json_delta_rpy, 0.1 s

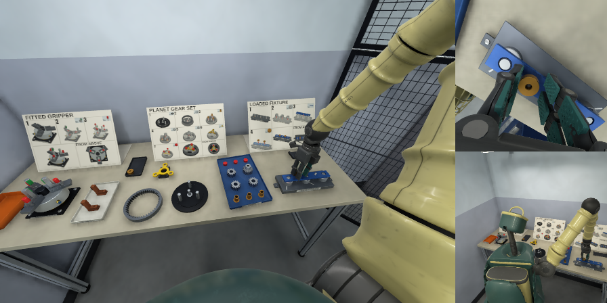R 467 -557 84, -1 2 -100, 6 -100 -2, 34. Head -24 40. Camera 128 -35 651, 70 -31 -64, -41 -91 0

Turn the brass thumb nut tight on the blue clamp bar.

{"arm": {"grip": 0.29}}
